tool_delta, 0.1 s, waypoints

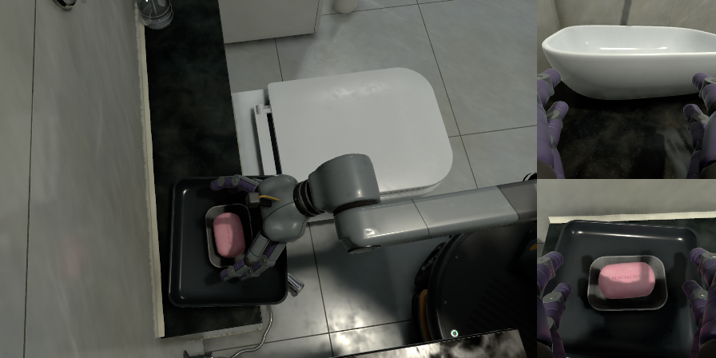R -62 825 201, -71 70 -10, -14 0 99, 150, tips 22 -85 175, 22 84 176, -22 85 176, -22 -84 176. L 360 623 -380, -99 15 4, 4 -2 100, 151, tips 22 88 176, 22 -88 176, -22 -88 176, -22 88 176. Camera 899, 1 94 34, 100 -1 0

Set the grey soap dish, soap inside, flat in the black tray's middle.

R510500395501500500499t500501501i500501500m500500501r500500501 L500500500
